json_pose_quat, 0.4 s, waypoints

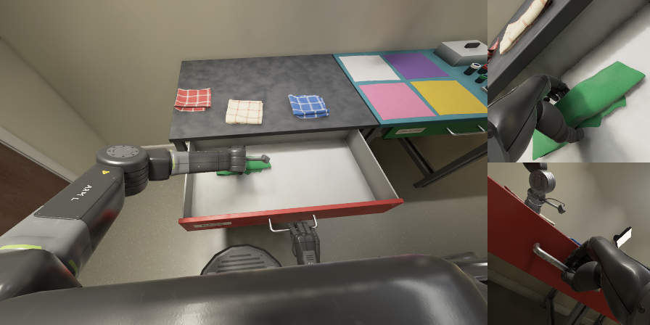R 210 -190 754, 77 -1 -64, 64 1 77, 0, tips 16 40 123, 22 52 125, 3 51 125, -12 57 120, -28 55 109. L 509 -33 728, 3 0 -100, -100 7 -3, 71, tips 15 -4 124, 21 -90 125, 4 -90 125, -12 -90 122, -28 -91 108. Base. Head -5 56. Camera 69 -9 1413, 54 -5 -84, -9 -100 0
{"right": {"position": [0.210, -0.190, 0.754], "rotation": [0.303, 0.639, 0.642, 0.296], "gripper": 0.000, "thumb": [0.016, 0.040, 0.123], "index": [0.022, 0.052, 0.125], "middle": [0.003, 0.051, 0.125], "ring": [-0.012, 0.057, 0.120], "little": [-0.028, 0.055, 0.109]}, "left": {"position": [0.509, -0.033, 0.728], "rotation": [0.008, -0.683, 0.730, -0.010], "gripper": 0.071, "thumb": [0.015, -0.004, 0.124], "index": [0.021, -0.090, 0.125], "middle": [0.004, -0.090, 0.125], "ring": [-0.012, -0.090, 0.122], "little": [-0.028, -0.091, 0.108]}, "base": [0.000, 0.000, 0.000], "head": [-0.087, 0.976]}

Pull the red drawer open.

{"right": {"position": [0.209, -0.189, 0.756], "rotation": [0.297, 0.642, 0.642, 0.297], "thumb": [0.018, 0.071, 0.107], "index": [0.020, 0.037, 0.118], "middle": [0.004, 0.049, 0.124], "ring": [-0.012, 0.053, 0.118], "little": [-0.028, 0.050, 0.108]}, "left": {"position": [0.508, -0.033, 0.741], "rotation": [0.005, -0.683, 0.730, -0.009], "ring": [-0.012, -0.091, 0.122], "little": [-0.028, -0.092, 0.108]}, "base": [-0.001, 0.000, 0.000], "head": [-0.085, 0.976]}
